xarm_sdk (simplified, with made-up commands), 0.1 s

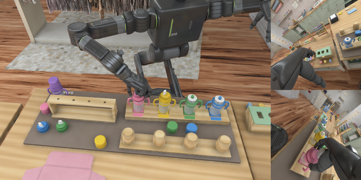R 384 -345 144, 0 0 -100, 37 93 0, 58, tips 15 11 124, 24 83 125, 6 83 126, -10 41 66, -22 39 59. L 373 244 351, 0 0 -100, -100 0 0, 96, tips 15 12 123, 21 -106 124, 4 -106 125, -13 -107 122, -28 -104 102. Base. Camera 1028 -556 855, -67 20 -71, 30 95 -1
right.set_servo_cartesian([383.7, -345.2, 143.5, -179.9, -0.1, 158.0])
right.set_gripper_position(513)
right.move_thumb(14.9, 10.5, 124.4)
right.move_index(23.9, 83.4, 125.5)
right.move_middle(6.1, 83.4, 125.5)
right.move_ring(-9.9, 40.6, 65.8)
right.move_little(-21.6, 39.4, 59.1)
left.set_servo_cartesian([373.4, 243.5, 351.4, 179.9, 0.0, -90.0])
left.set_gripper_position(850)
left.move_thumb(15.1, 12.0, 123.1)
left.move_index(21.1, -105.7, 124.2)
left.move_middle(4.0, -106.2, 125.3)
left.move_ring(-12.5, -106.9, 121.5)
left.move_little(-28.1, -104.4, 102.2)
base.move(0.0, 0.0, 0.0)

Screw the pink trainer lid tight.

right.set_servo_cartesian([384.5, -344.9, 143.4, -179.8, 0.1, 181.6])
right.set_gripper_position(471)
right.move_thumb(14.9, 14.5, 124.4)
right.move_index(23.9, 79.4, 125.5)
right.move_middle(6.1, 79.4, 125.5)
right.move_ring(-10.0, 40.7, 65.9)
right.move_little(-21.4, 39.4, 58.9)
left.set_servo_cartesian([373.9, 243.4, 351.2, 179.8, 0.0, -90.0])
